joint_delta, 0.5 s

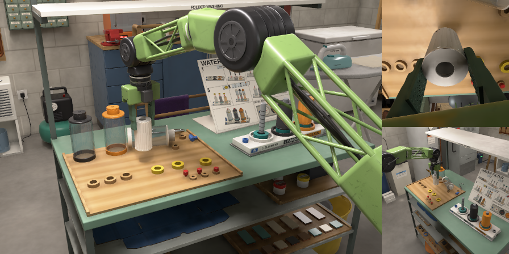R joints -16 53 55 0 72 1, 1053 279 133, 0 0 -100, 25 -97 0, 53. Torso joints 546. Base. Camera -56 568 592, 86 -35 -38, -38 -92 0

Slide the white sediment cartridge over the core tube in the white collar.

R567455546500502504490 B500500500
